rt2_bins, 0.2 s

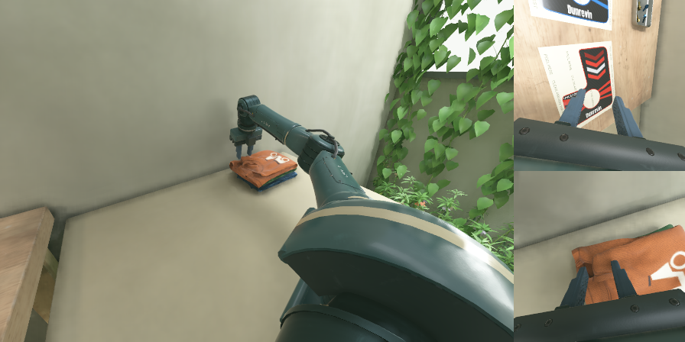R 526 -647 100, 29 -20 -94, -41 -91 7, 37. L 445 250 192, 60 -17 -78, 61 -54 58, 44. Base. Head -56 28. Camera 80 -76 407, 49 -73 -47, -83 -56 0

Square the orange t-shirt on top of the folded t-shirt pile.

0 130 127 121 130 129 126 169 128 128 128 128 128 128 153 128 128 128 128 128
